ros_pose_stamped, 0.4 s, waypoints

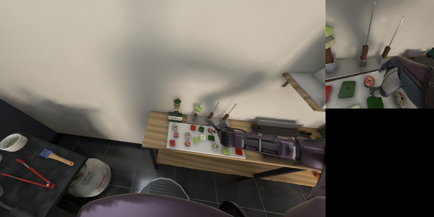R 468 -254 55, 26 23 -94, 71 -71 3, 30, tips 13 10 105, 13 69 106, 6 36 62, -8 33 55, -18 33 50. Base. Head 8 52. Camera 124 7 643, 61 9 -79, 14 -99 0
pose: {position: {x: 0.4676, y: -0.2538, z: 0.0549}, orientation: {x: -0.909, y: -0.378, z: -0.168, w: 0.056}}
gripper: {position: 0.0296}
thumb: {thumb_x: 0.0129, thumb_y: 0.0101, thumb_z: 0.1047}
index: {index_x: 0.0126, index_y: 0.0686, index_z: 0.1056}
middle: {middle_x: 0.0057, middle_y: 0.0361, middle_z: 0.0620}
ring: {ring_x: -0.0079, ring_y: 0.0333, ring_z: 0.0549}
little: {little_x: -0.0179, little_y: 0.0326, little_z: 0.0498}
base: {forward: 0.0000, left: 0.0000, turn_left: 0.000}
head: {pan: 0.140, tilt: 0.906}

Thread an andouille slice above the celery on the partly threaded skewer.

pose: {position: {x: 0.4789, y: -0.2433, z: 0.0259}, orientation: {x: -0.911, y: -0.374, z: -0.163, w: 0.053}}
gripper: {position: 0.0223}
thumb: {thumb_x: 0.0129, thumb_y: 0.0151, thumb_z: 0.1047}
index: {index_x: 0.0126, index_y: 0.0636, index_z: 0.1056}
middle: {middle_x: 0.0057, middle_y: 0.0367, middle_z: 0.0615}
ring: {ring_x: -0.0079, ring_y: 0.0333, ring_z: 0.0551}
little: {little_x: -0.0175, little_y: 0.0327, little_z: 0.0494}
base: {forward: -0.0002, left: -0.0001, turn_left: 0.000}
